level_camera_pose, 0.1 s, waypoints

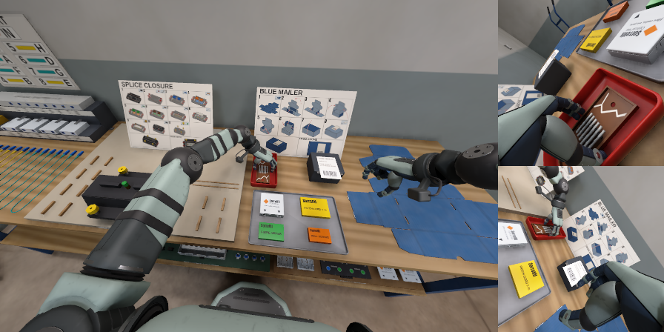R 330 366 253, 0 100 -1, -23 1 97, 29, tips 13 11 104, 13 68 106, 5 36 62, -9 34 55. L 65 569 480, 0 100 1, -99 0 10, 63, tips 13 -1 104, 20 -76 106, 5 -78 105, -9 -36 47. Base. Head 6 49. Camera 585, 0 75 66, 100 0 0
R583591313500600499477501597029t500500500i500500500m500500500r500500500 L516642370500600501401500510063t500500500i500500500m500500500r500500500 B500500500 E500500

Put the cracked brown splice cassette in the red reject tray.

R583591313500600499477501597030r500500499 L516637370500600501400500510064t500501500m500501500r500501501 E501500
